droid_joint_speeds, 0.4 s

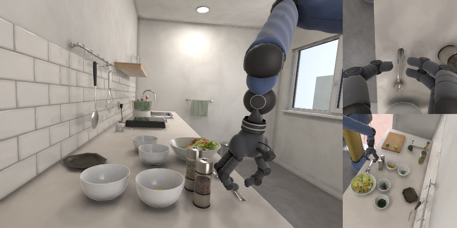R joints -29 121 5 136 -61 -6 139, 471 -528 32, 2 -19 -98, 99 12 0, 30, tips 0 -27 159, 15 25 160, -15 25 160. Torso joints 703. Camera 729 -28 291, -8 -99 -10, -100 8 5

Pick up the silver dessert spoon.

[-0.06, -0.01, 0.01, -0.02, 0.03, -0.04, -0.02, 0.80, 0.000, 0.000, 0.000, 0.000, 0.000, 0.000, 0.000, 0.000, 0.000, 0.000]
